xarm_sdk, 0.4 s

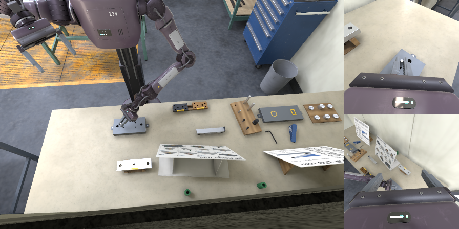R 451 -129 1477, 57 49 -65, 69 -72 6, 110. L 448 -40 932, 42 -65 -63, -84 -54 0, 9. Base. Camera 938 216 1922, -47 6 -88, 9 100 2
right.set_servo_cartesian([450.7, -128.9, 1476.9, 174.5, -48.9, 48.0])
right.set_gripper_position(850)
left.set_servo_cartesian([448.3, -40.5, 931.9, 180.0, -50.7, -57.0])
left.set_gripper_position(68)
base.move(0.0, 0.0, 0.0)

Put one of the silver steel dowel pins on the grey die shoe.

right.set_servo_cartesian([450.5, -128.1, 1477.1, 174.3, -48.9, 48.1])
left.set_servo_cartesian([448.5, -40.5, 925.3, 179.9, -50.6, -56.7])
left.set_gripper_position(0)
base.move(-0.1, 0.0, 0.0)
